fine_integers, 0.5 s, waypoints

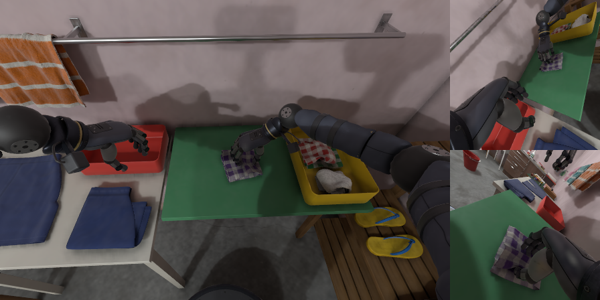R 558 -72 839, -2 11 -99, -12 99 11, 42, tips 15 14 124, 21 70 125, 4 71 125, -12 71 122, -27 73 109. L 438 228 1013, 7 -5 -100, -79 60 -8, 43, tips 15 -18 124, 21 -76 125, 4 -76 125, -13 -76 122, -28 -79 109. Base. Head 0 50. Camera 127 0 1418, 64 0 -77, 0 -100 0
55755,-7162,83946,1884,-31203,-1736,4164,1452,1399,12407,2123,7040,12502,420,7086,12540,-1232,7097,12151,-2733,7307,10914,43779,22835,101286,-13772,27787,-1173,4343,1456,-1763,12417,2113,-7583,12526,393,-7629,12520,-1279,-7615,12203,-2756,-7874,10946,0,0,0,-3,8743

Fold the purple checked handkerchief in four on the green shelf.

55646,-5648,85533,1868,-31285,-542,5139,1487,1330,12403,2126,8042,12505,417,7994,12545,-1234,8099,12155,-2731,8320,10919,43841,22824,101260,-13772,27787,-1174,4353,1470,-1807,12419,2108,-7572,12524,397,-7595,12515,-1276,-7602,12202,-2761,-7857,10946,0,0,2,18,8741
